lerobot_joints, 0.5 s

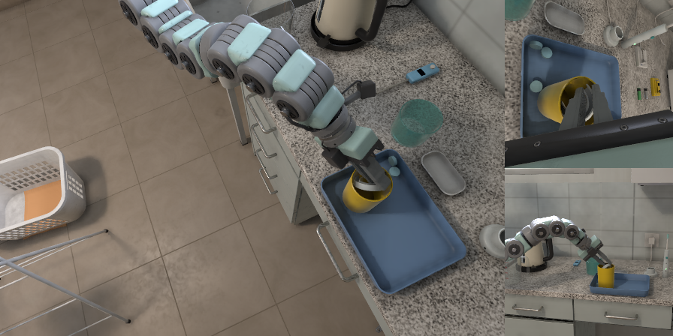R joints -26 16 4 19 14 -27 96, 823 341 123, 58 40 -70, 71 17 68, 13. Torso joints 402. Base. Camera 924 79 695, -38 8 -92, 41 91 -8
{"j1.pos": -25.5, "j2.pos": 16.2, "j3.pos": 3.6, "j4.pos": 19.0, "j5.pos": 14.0, "j6.pos": -26.6, "j7.pos": 95.6, "grip.pos": 11, "t1.pos": 402.2, "forward.pos": 0.0, "left.pos": 0.0, "turn_left.pos": 0.0}

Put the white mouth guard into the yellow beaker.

{"j1.pos": -25.4, "j2.pos": 15.9, "j3.pos": 3.5, "j4.pos": 18.6, "j5.pos": 14.0, "j6.pos": -25.9, "j7.pos": 95.0, "grip.pos": 25, "t1.pos": 402.2, "forward.pos": 0.0, "left.pos": 0.0, "turn_left.pos": 0.0}
